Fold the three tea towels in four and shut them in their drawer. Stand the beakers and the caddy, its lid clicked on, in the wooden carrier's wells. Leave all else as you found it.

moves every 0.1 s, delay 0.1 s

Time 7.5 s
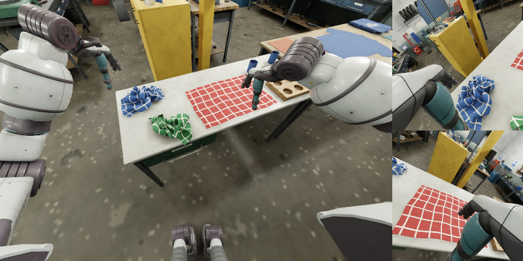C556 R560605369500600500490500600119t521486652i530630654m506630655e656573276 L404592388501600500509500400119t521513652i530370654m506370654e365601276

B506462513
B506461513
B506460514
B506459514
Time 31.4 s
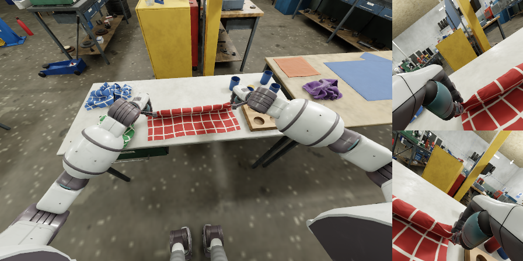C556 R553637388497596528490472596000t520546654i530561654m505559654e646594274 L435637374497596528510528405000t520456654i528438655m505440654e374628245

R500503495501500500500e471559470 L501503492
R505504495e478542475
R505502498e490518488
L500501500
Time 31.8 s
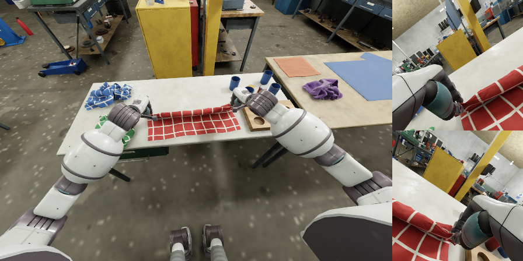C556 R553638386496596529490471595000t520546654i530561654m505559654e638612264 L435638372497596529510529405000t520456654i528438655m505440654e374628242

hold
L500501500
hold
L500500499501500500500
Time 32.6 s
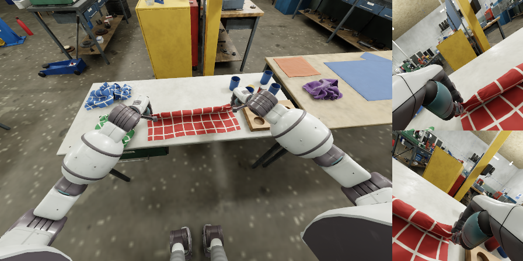C556 R553638386497596529490471595000t520546654i530561654m505559654e638613264 L435638372497595530510530405000t520456654i528438655m505440654e374629241

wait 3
R500501499 L500500499
R501502497499500500500 L500502497498500500500
R501504494497500500500 L499504493497500500500
R502508490495500499500 L500507490495500500500
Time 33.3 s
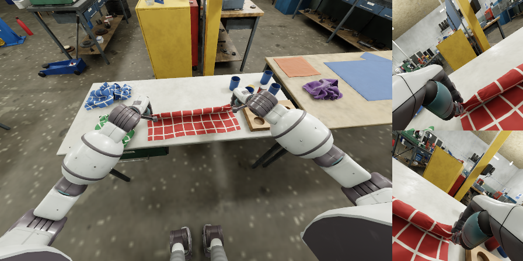C556 R553638386497596528490472595000t520546654i530561654m505559654e638612263 L435639371497596529510529405000t520456654i528438655m505440654e374629241

R502511488494501499500 L500510487493500500500
R502513488493501499500 L500512487492500500500
R501514489493500499500 L500514488493500499500
R501516490 L501516489
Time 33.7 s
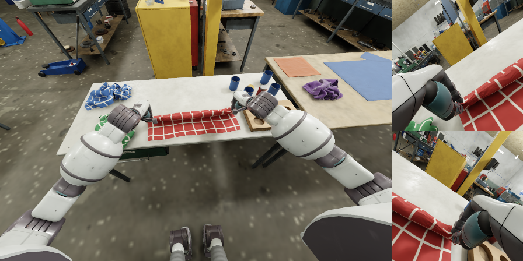C556 R554643381498598521490479597000t520546654i530561655m505559654e639612263 L435642366497598521510521403000t520456654i528438655m505440654e373628240

R501517491 L501516489
R501515492 L501515490
R501512494 L500513493
R501511496 L500511496
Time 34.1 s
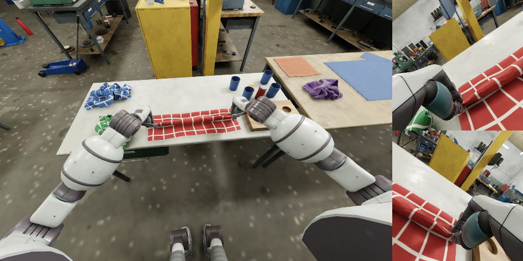C556 R554649377498598517490483598000t520546654i530561655m505559654e640612261 L435649361498598517510517402000t520456654i528438655m505440654e373629236

R501508498 L500508498
R500504500 L500504499
L500502499
hold
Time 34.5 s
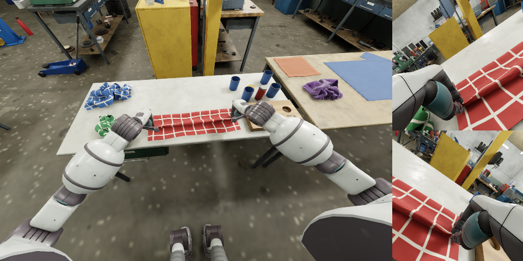C556 R554652376498598517490483598000t520546654i530561655m505559654e640612259 L435652360498598517510517402000t520456654i528438655m505440654e373630233

hold
Rt504527489i498484493m502496497 Lt504472490i500517493m501504497
Rt502508496i499503499m500511500 Lt503491496i501496500m500489500
Rt502485499i501525502m500524502 Lt502513500i502478501m500471503
Rt502476500i503526501m500526501 Lt502522500i502473500m500468502
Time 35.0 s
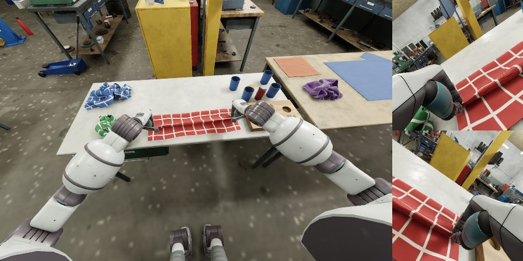C556 R554652376498598517490483598000t519546653i527563655m506561654e640612259 L436652360498598517510517402000t519455653i526436655m506437654e373630233

Rt502473501i502524500m501519500 Lt501526501i502475500m500477500
Rt500485500i501514498m501514499 Lt500514500i501485499m500491498
Rt500496500i500507499 Lt500504500i501494499m500499499
hold
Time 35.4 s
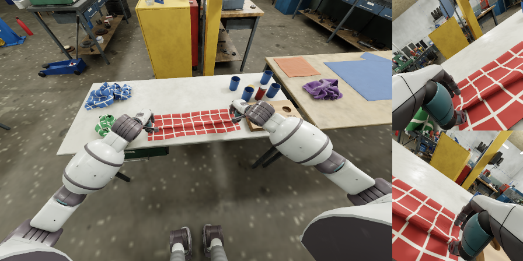C556 R554652376499598517490483598046t522522653i530590655m506588654e640612259 L435652360498598517510517402049t521477653i530409655m505406654e373630233

hold
hold
Ri500499500
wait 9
R500498500 L500498500
R500494500499500500500 L500493500499500500500
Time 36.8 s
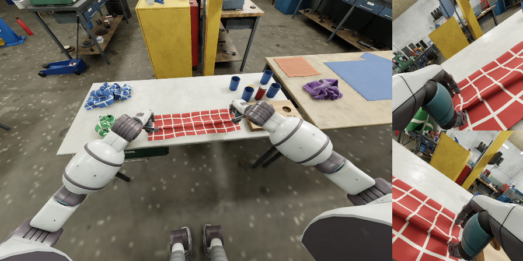C556 R554652376499598517490483598050t522523653i530593655m506593654e640612259 L435652360498598517510517402050t521477653i530406654m506407654e373630233

R500487500 L500487500498500500500
R500481500497500500500e501495508 L500481501497500500500e495493514
R500478501496500500500 L500478501497500500500
R500477501496500500500 L500477501496500499500
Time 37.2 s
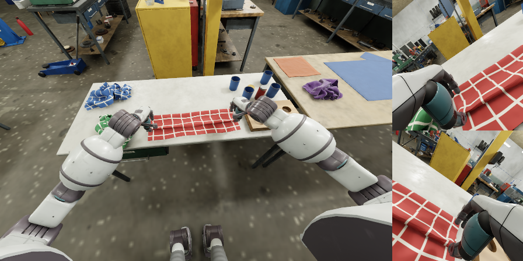C556 R554647376498599515490485598050t522523653i530593655m506593654e640611261 L435646360498599514510515402050t521477653i530406654m506407654e372629236

R500478501497500499500 L500479501496500499500
R500480501497500499500 L500480501497500500500
R500484501497500500500 L501484501497500500500
R500489500 L501488501
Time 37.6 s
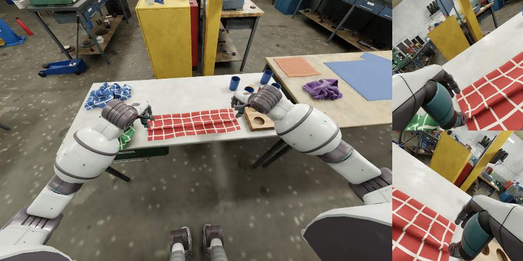C556 R554638376499599510489490599050t522523653i530593655m506593654e641608266 L435638360498599510510510401050t521477653i530406654m506407654e371626243

R500493500499500500500 L500493500
R500497500 L500497499
hold
hold
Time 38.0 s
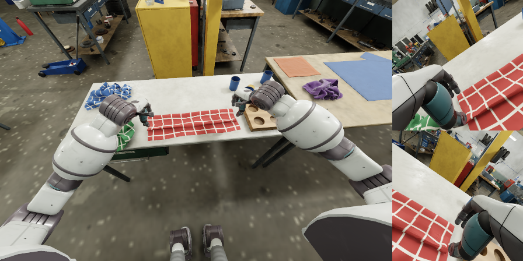C556 R554636376499600509489491599050t522523653i530593655m506593654e641606268 L436636360499600509511509401050t521477653i530406654m506407654e371625245

hold
hold
L500500501
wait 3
R495500500t500503500i500496500m500497500 L504500502t500495500i500503500m500503500
R490501501t500505500i500495500m500496500 L509500504499500500500t500493500i500504500m500505500
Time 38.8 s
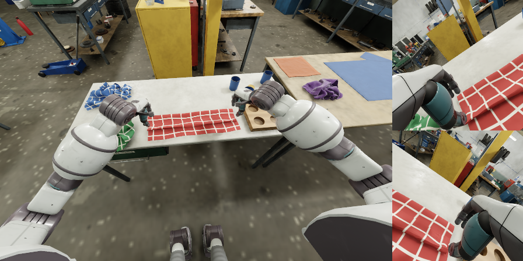C556 R554636376499600509489491599050t522523653i530593655m506593654e641606268 L436636360499600509510509401050t521477653i530406654m506407654e371625245

R485502502499500500500i500495500m500496500 L515502506
R482503503t500504500i500495500m500496500e484513510 L519504508t500495500i500504500m500505500
R479505502t500503500i500495500m500496500 L521506509t500496500i500504500m500505500
R478507501499500500500t500503500i500495500m500496500 L521506509499500500500t500496500i500504500m500505500
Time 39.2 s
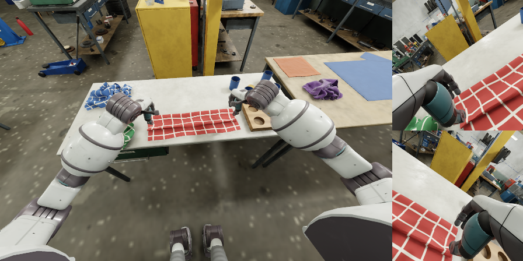C556 R549636377499600508490492599040t522527653i530587655m506589654e637610271 L441636362499600508510508401039t522471653i530411654m506412654e376628250

R480507502t500504500i500495500m500496500 L520507508t500496500i500504500m500505500
R480509503499500500500i500495500m500496500 L519509508t500495500i500504500m500505500
R480512503t500504500i500495500m500496500 L519512508499500500500i500504500m500505500
R481512503499500500500t500504500i500495500m500496500 L517512509t500495500i500504500m500505500
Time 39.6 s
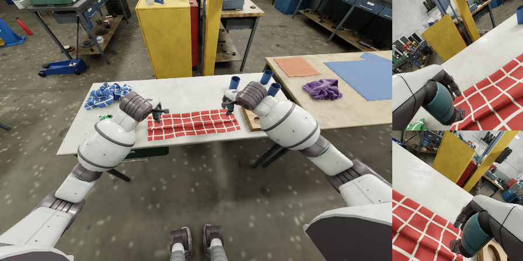C556 R540639377499600507489493599031t522531653i530581655m506584654e630614275 L449639366499600506511507401028t522466654i530416654m506418654e383631255

R482514503t499504500i500495500m500496500 L515514508499500499500t500495500i500504500m500505500e511504507
R483515503499500500500t499504500i500495500m500496500 L513515507499500499500t500495500i500504500m500505500e509503505
R485517503498500500500t500504500i500495500m500496500 L510517506498500500500t500495500i500504500m500505500
R488519503497500500500t500504500i500494500m500496500e485510504 L508518505497500500500t499495500i500504500m500505500
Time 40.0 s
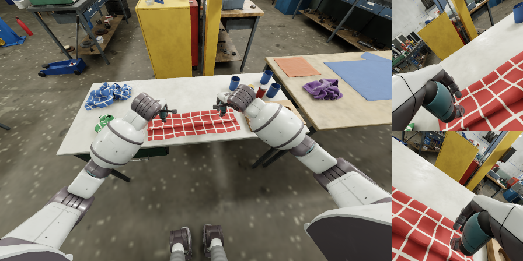C556 R533645379499600505490495599021t521535653i530575655m506579654e623618278 L456645369499600505511505401017t522460654i530421654m506425654e388633258

R492519503497500500500t500504500i500494500m500496500e487509502 L506517505497500499500t499495500i500504500m500505500
R494518502497500499500t500504500i500494500m500496500 L504516504498500499500t500495500i500504500m500505500
R496512502t500504500i500494500m500496500 L502512502499500500500t500495500i500504500m500505500
R497509501499500500500t500505500m500496500 L501509501499500500500t500495500i500504500m500505500
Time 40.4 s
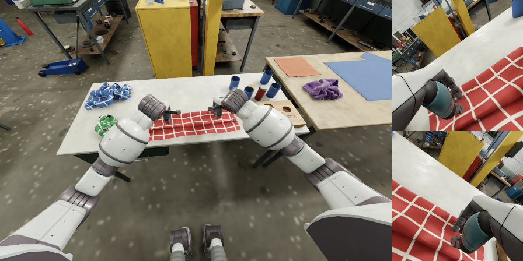C556 R529652380500600501490499599011t521540653i530568655m506574654e618622279 L458652371500600501511501401006t521454654i530425654m506431655e391634259

Rt500505500m500495500 Lt500495500i500504500
Rt500505500m500495500 L500501500i500504500
Rt500505500m500495500 Li500504500
Rt500505500m500496500 Li500505500
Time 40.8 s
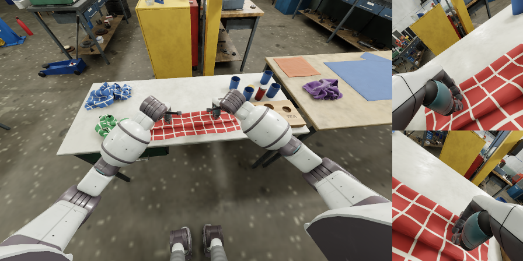C556 R528655380500600500489500599000t522546653i530564655m506568654e617622280 L459654371500600500511500401000t522449654i530430654m506435655e392634259

R500500499t500505500 L500500499i500503500
R501501495t500507498i500495498m500498499 L501500495t500494498i500503499m500502499
R501501489t501509497i500494497m500497499 L501500489t501490496i500505497m500503498
R502500486t500502499i500498499m500499500 L501500486t501493497i500503498m500502499
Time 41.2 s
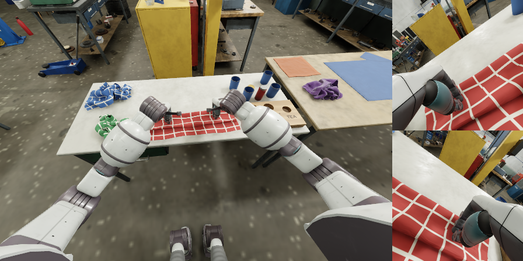C556 R528655379500600500490500599000t522550654i530565655m506564654e618622279 L459654370500600500511500401000t521449654i530433655m506436654e392635259

R502499485t501507498i499491498m500498500 L501500485t500498499i500501499m501500500
R502499486t502517494i499484495m500496498 L502500486t500498499
R501500486t503528488i498477491m500492496 L502501486t501492498i499505499m500503500
R501500487t504528488i498478490e504503491 L502500486t502481494i499512496m500506498
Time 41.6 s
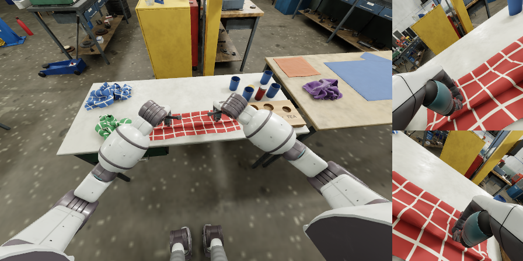C556 R529655374500600500490500599000t521551653i530563655m506562654e621622276 L459654365500600500511500401000t521447653i530432654m506436654e390636255

R501500487t504528488m501493497 L501499487t503471488i499518492m500510495
R501501491 L501500492t504472487i499518492m501509495
hold
Ri496480491
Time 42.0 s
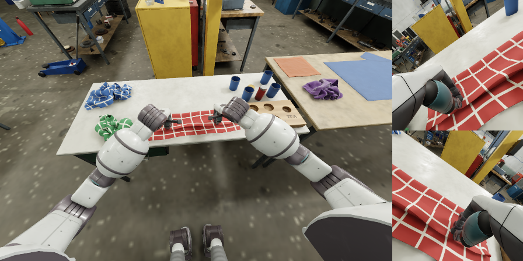C556 R529654369500600500490500599000t521552653i532561655m506560653e622623273 L460654360500600500511500401000t521444652i529433654m505439654e389636252

Rm500494496
L500500500
hold
hold
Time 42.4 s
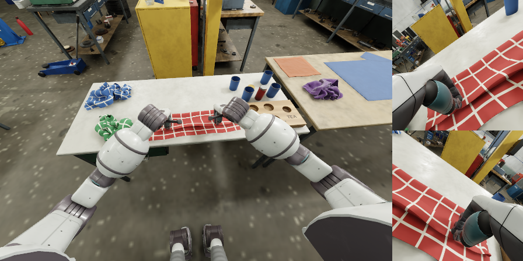C556 R529655368500600500490500599000t520552653i531561655m506560653e622623272 L460654360500600500511500401000t520444652i528433654m506439654e390636251

hold
hold
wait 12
R500495500i498480491 L499496500t504474488
R501490501t504517493i499489495m500501499 L499491500t503484493i501510495m500501498
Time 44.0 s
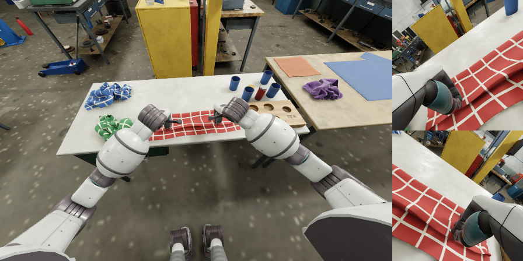C556 R529655368500600500490500599000t520552653i531561655m506560653e622623272 L460654360500600500511500401000t520444652i528433654m506439654e390636251

R502484502t502495499i500509500m499517503 L497485501t502507499i501494499m500488500e496494507
R504482502t502479501i501522500m499524503 L496482502t501523501i501483500m500475501
R507482505i500521501m500518502 L491482504t501527502i501485501m500476503
R511486508t500480502i499517500m501515500 L488487506t500523502i501485501m500484501
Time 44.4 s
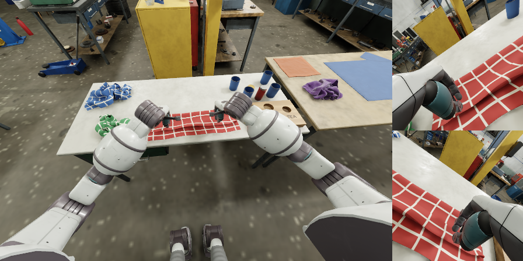C556 R531648369500600500490500599013t521542653i531574655m505578655e623621275 L458648360500600500511500401013t522456652i529423654m506422654e388635254

R513492512t500490500i499509499 L484493509t500511500
R515496515i499505499e504496501 L482497511
R515499517501500500500i500503500e503497501 L481499512
R514500518 L482499513501500500500
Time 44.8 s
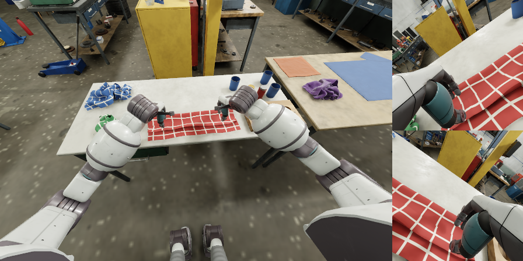C556 R536645374500600500489500599039t521528653i530588654m506588655e626618276 L452645364500600500511500401039t522472653i530412654m506412655e385632255

R514500518 L482500513
R514499518 L482499512
R514499518 L481499512
R514500518 L481500512
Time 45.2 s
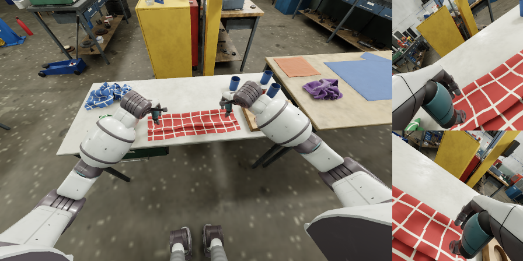C556 R542645382500600501489499599040t521528653i530588655m506588655e627615277 L444645369500600500511500401040t522472653i530412654m506412655e382630256

R515500517 L481501511501500500500
R516500515501500500500 L481501510
R515504512 L481505508
R512510508501500500500e502502494 L484510506501500500500
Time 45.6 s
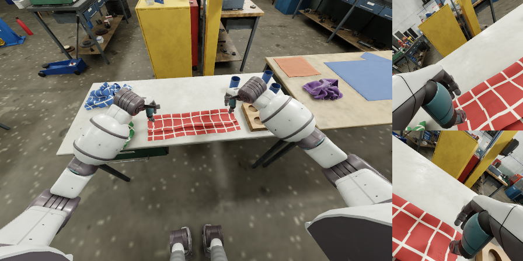C556 R548645388500600501489499599040t521528653i530588655m506588655e629613279 L437645374500600501511501401040t522472653i530412654m506412655e379628255

R509517505 L489516503
R506520502501500500500 L494519502e496500492
R502520501501500500500 L497519501e498501493
R501518500 L499516500
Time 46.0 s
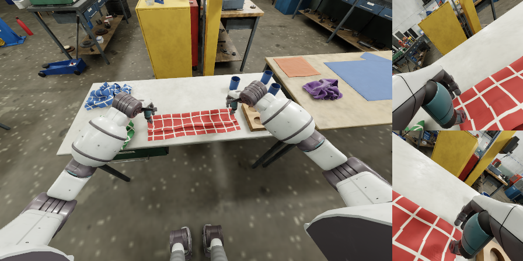C556 R551652390500600502489498599040t521528653i530588655m506588655e629614277 L433652375500600502511502401040t522472653i530412654m506412655e377627253

R500513500 L501512500
R500509500 L500509500
R500505500
hold
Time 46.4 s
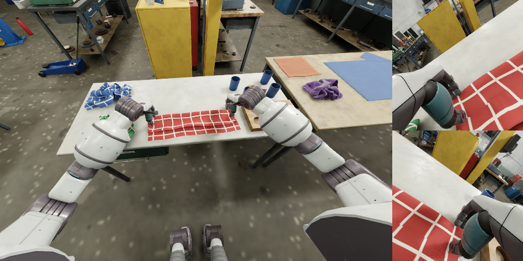C556 R551657391500600502490498599040t521528653i530588655m506588655e629615276 L432656375500600502511502401040t522472653i530412654m506412655e378628252

L500502500
hold
Rt500501500i500498500m500498500 Lt500499501i500501500m500502500
R500503499t500505500i500495500m500494500 L500502499t500496500i500504500m500505500
R500503498 Lt500496500m500505500
R500503497i500495500m500494500 L500502498t500495500i500504500m500505500
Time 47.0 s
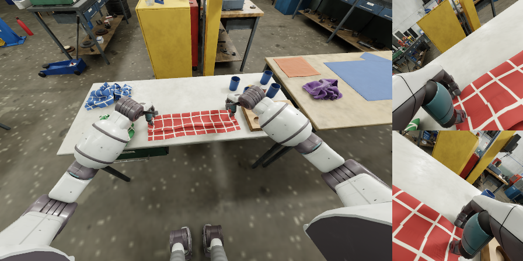C556 R551657391500600502489498599038t521529653i530587655m506586655e629615276 L433656375500600502511502401037t522471653i530413654m506414655e378629252

Rt500504500i500495500m500494500 L500502498i500504500m500505500
R501503498i500495500m500494500 L500502498i500504500m500505500
R501503498t500503501i500495500m500494500 L500502499t500496500i500504500m500505500
R500503497t500504501i500494500m500494500 L500502498t500496500i500504500m500505500
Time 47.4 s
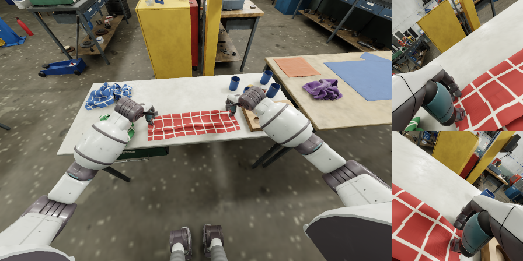C556 R551657390500600502490498599026t521533653i530581655m506579655e629615275 L433656374500600502511502401027t522466653i530418654m506420655e377629251

R500503498t500504500i500494500m500494500 L500502498t500496500i500504500m500505500
R500504498t500505500i500494500m500494500 L500502498t500496500i500505500m500506500
R501504498t500506500i500494500m500494500 L500502498t500496500i500505500m500506499
R501504498i500494500m500494500 L500502498t500495500i500505500m500506499
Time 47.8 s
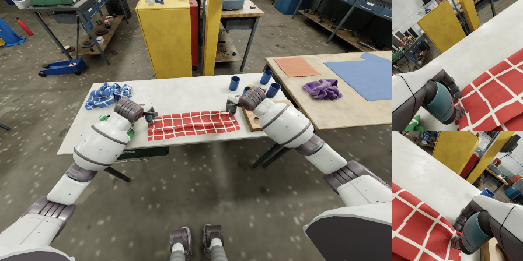C556 R551657389500600502489498599015t521538653i530574655m506572655e630615274 L433656373500600502511502401018t522463653i530423655m506425655e377629250

R501504498t500506500i500493500m500494500 L500502498t499495500i500505500m500506500
R501504498t500502499i500492499m500494499 L500502498t499495500i500505500m500505500
R501504498499500500500t501503499i500495498m500498499 L500502498t499495500i500505500m500505500
R501504497t502515496i499488496m500495497 L501502498t500494500i500506500m500506500
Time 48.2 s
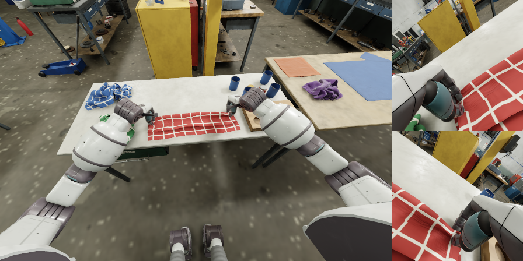C556 R551656388500600502490498599007t521541654i530570656m506566656e630615274 L433656372500600502511502401007t522458653i530429655m506432655e377629249

R501504497t503526492i499483493m501492496 L501503498t500494500i500506500m500506500
Rt504533488i499478491m501489495 Lt500494500i500507500
Rm501491495 L500503499t500493499i500507499
Ri497480491m500491495 Lt500493499m500503499
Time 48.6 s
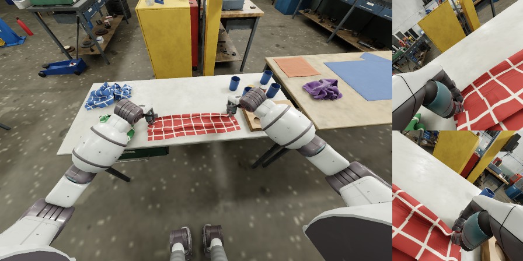C556 R552657387500600502489498599000t522545653i532567655m506563654e631615273 L433656372500600502511502401000t521453654i530434656m506437656e377629249

Ri494483492m500490495 L500503500499500500500t501492498i499505498m500503498
R500503500 Lt502482494i499512496m500506497
Rt504529488i496481492 Lt503472488i499518492m501509495
Lt504469486i499521490m501509495
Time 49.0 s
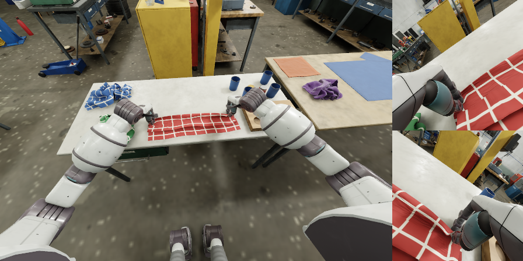C556 R551657387500600502489498599000t521546653i533565654m505562654e631615273 L433656371500600502511502401000t521450654i530437655m506440654e377629249

Rt504530488 Li499521491
Ri503478491m502492496 Lt505471487
hold
hold
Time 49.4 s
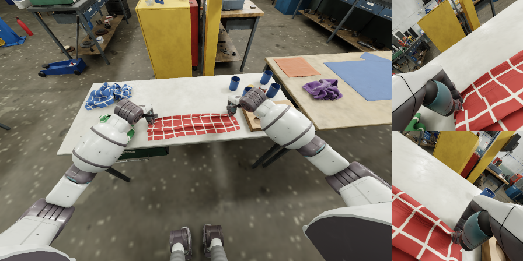C556 R551657387500600502489498599000t521546653i526567655m505561654e631615273 L433656371500600502511502401000t520448653i528437655m506442653e377629249

hold
R500500499 L500498499
R501496498 L500495498
R501490496 L500489496
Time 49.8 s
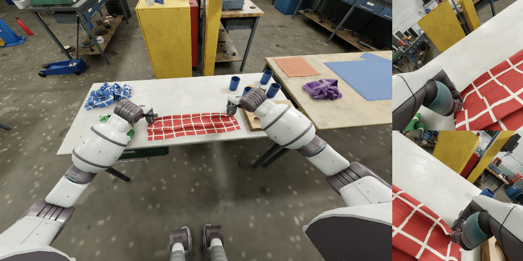C556 R551656386500600502490498599000t523546653i532565655m506561654e631615273 L433656371500600501511502401000t520448653i528437655m506442653e377629248

R501485495e504497499 L501485495
R501482494e503497499 L501482494
R501483494 L501484494
R501484495 L500485496
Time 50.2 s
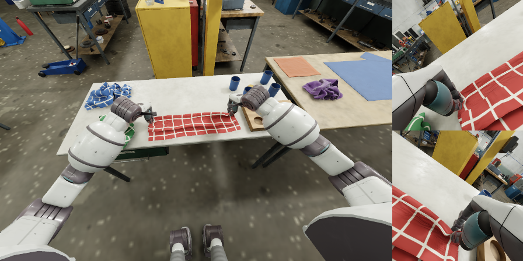C556 R552651384500600502490498599000t523546653i532565655m506561654e632613273 L433650369499600502511502401000t520448653i528437655m506442653e375628249

R500487496 L500488496t502501501i502500500m500494502
R500490497 L500490497i502499500
R501493498 L501493498t501501500i502498500m500494502
R501496499 L500497499
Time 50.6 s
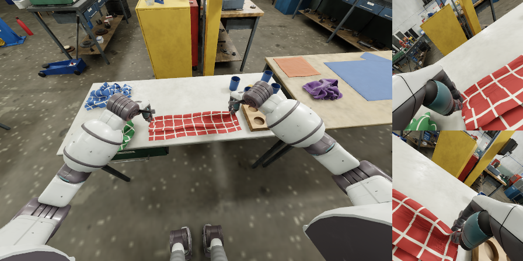C556 R552645383500600502489498599000t523546653i532565655m506561654e634611273 L433645367499600502511502401000t520449654i530435655m506439654e374627249

Lt501499499i500501499m500499500
L500500500t501496499i500503499m500501499
Li499503499m500501499
hold
Lt501498500
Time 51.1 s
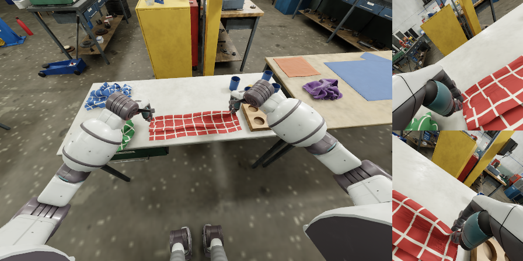C556 R552644382500600501489499599000t523546653i532565655m506561654e634611273 L433644367499600501511501401000t520449653i530435655m506436654e374626250

hold
Li500502500
Lt501499499
Li500502499
Li500501499m500499500
Lt501498499i500501499m500500499
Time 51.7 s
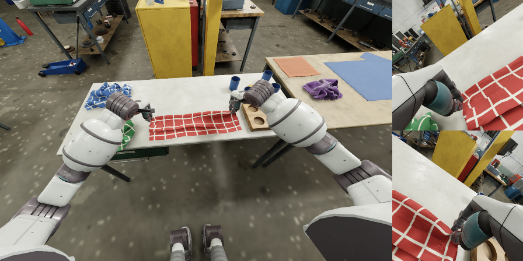C556 R552644382500600501489499599000t523546653i532565655m506561654e634611273 L433644367499600501511501401000t520449653i530435655m506436654e374626250

Lt501496499i500502499m500501500
Lt502495499i500504499m500501500
Lt502496499i500503499
L500500502t501506501i500494501m500491501
L500501505t501518501i500483501m500478501
L500502508t502524501i501473500m500473500
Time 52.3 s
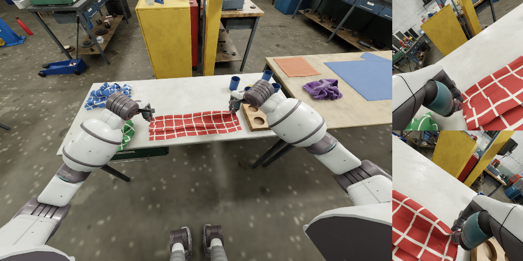C556 R552644382500600501489499599000t523546653i532565655m506561654e634611273 L433644367499600501511501401000t520449653i530434655m506435654e374626250

L500502510t500526500i500481500m500482499
L500503510t500517499i500485499m500487499
L500503510i499493499
L500504510
